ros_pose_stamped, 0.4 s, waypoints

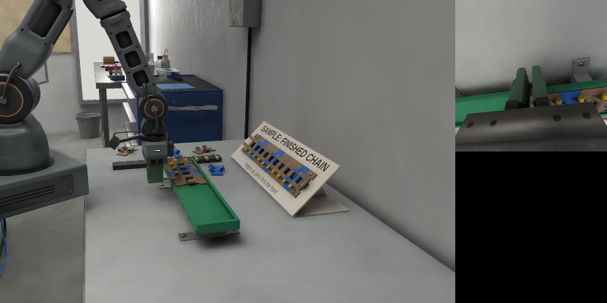R 329 -173 69, 0 0 -100, 49 87 0, 8. Base. Camera -300 -1019 459, 70 65 -29, 69 -72 2
pose: {position: {x: 0.3286, y: -0.1728, z: 0.0693}, orientation: {x: -0.253, y: -0.967, z: -0.002, w: 0.002}}
gripper: {position: 0.0084}
base: {forward: 0.0000, left: 0.0000, turn_left: 0.000}

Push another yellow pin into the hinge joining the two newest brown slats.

pose: {position: {x: 0.3366, y: -0.1771, z: 0.0689}, orientation: {x: -0.253, y: -0.968, z: -0.002, w: 0.002}}
gripper: {position: 0.0000}
